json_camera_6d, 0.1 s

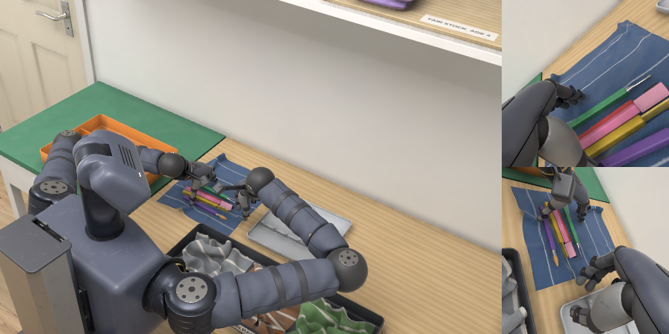R -20 124 1558, -5 78 63, -20 -62 76, 27, tips 15 26 125, 24 68 126, 6 68 126, -10 40 66, -22 39 60. L -150 75 1751, 2 71 71, -55 60 -58, 96, tips 15 13 123, 21 -105 124, 4 -106 125, -13 -107 122, -28 -104 102. Camera 1183, 5 -78 -62
{"right": {"position": [-0.020, 0.124, 1.558], "rotation": [-0.980, 0.088, -0.181, -0.196, -0.621, 0.759], "gripper": 0.027, "thumb": [0.015, 0.026, 0.125], "index": [0.024, 0.068, 0.126], "middle": [0.006, 0.068, 0.126], "ring": [-0.010, 0.040, 0.066], "little": [-0.022, 0.039, 0.060]}, "left": {"position": [-0.150, 0.075, 1.751], "rotation": [0.834, 0.378, -0.402, -0.552, 0.600, -0.580], "gripper": 0.096, "thumb": [0.015, 0.013, 0.123], "index": [0.021, -0.105, 0.124], "middle": [0.004, -0.106, 0.125], "ring": [-0.013, -0.107, 0.122], "little": [-0.028, -0.104, 0.102]}}

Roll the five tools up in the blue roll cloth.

{"right": {"position": [-0.020, 0.124, 1.558], "rotation": [-0.980, 0.089, -0.181, -0.196, -0.622, 0.758], "gripper": 0.027, "thumb": [0.015, 0.026, 0.125], "index": [0.024, 0.068, 0.126], "middle": [0.006, 0.068, 0.126], "ring": [-0.010, 0.040, 0.066], "little": [-0.021, 0.039, 0.060]}, "left": {"position": [-0.148, 0.078, 1.755], "rotation": [0.834, 0.376, -0.404, -0.551, 0.526, -0.648], "gripper": 0.096, "thumb": [0.015, 0.013, 0.123], "index": [0.021, -0.105, 0.124], "middle": [0.004, -0.106, 0.125], "ring": [-0.013, -0.106, 0.122], "little": [-0.028, -0.105, 0.102]}}
